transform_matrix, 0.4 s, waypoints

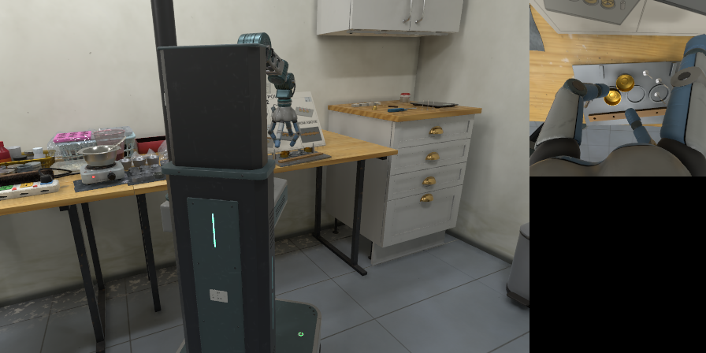R 573 -14 73, 1 0 -100, -6 -100 0, 46, tips 0 -32 157, 124 0 138, 0 32 158, -124 0 138. Base. Camera -870 -289 391, 92 24 -31, 24 -97 -2
matrix: 0.998 -0.057 0.005 0.573 -0.057 -0.998 -0.002 -0.014 0.005 0.002 -1.000 0.073; gripper: 0.046; thumb: 0.000 -0.032 0.157; index: 0.124 0.000 0.138; middle: 0.000 0.032 0.158; ring: -0.124 0.000 0.138
base: 0.000 0.000 0.000

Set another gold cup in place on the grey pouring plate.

matrix: 0.994 -0.109 0.003 0.598 -0.109 -0.994 -0.003 -0.013 0.003 0.003 -1.000 0.078; gripper: 0.047; thumb: 0.000 -0.033 0.157; index: 0.124 0.000 0.139; ring: -0.123 0.000 0.139
